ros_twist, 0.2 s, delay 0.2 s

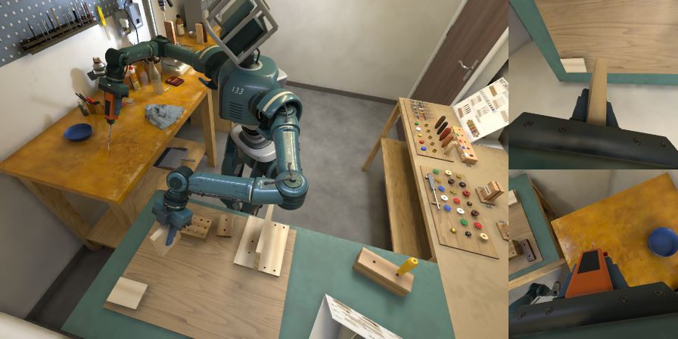R 499 -314 344, 43 13 -89, 44 -90 8, 42. L 554 308 264, 47 18 -86, -36 93 0, 18. Base. Camera 582 729 978, -44 -51 -74, -80 60 5

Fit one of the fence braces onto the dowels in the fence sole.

right_twist: {linear: {x: 0.000, y: 0.000, z: 0.000}, angular: {x: 0.00, y: 0.00, z: 0.00}}
right_gripper: {position: 0.032}
left_twist: {linear: {x: 0.000, y: 0.000, z: 0.000}, angular: {x: 0.00, y: 0.00, z: 0.00}}
left_gripper: {position: 0.000}
cmd_vel: {linear: {x: 0.000, y: 0.000}, angular: {z: 0.59}}
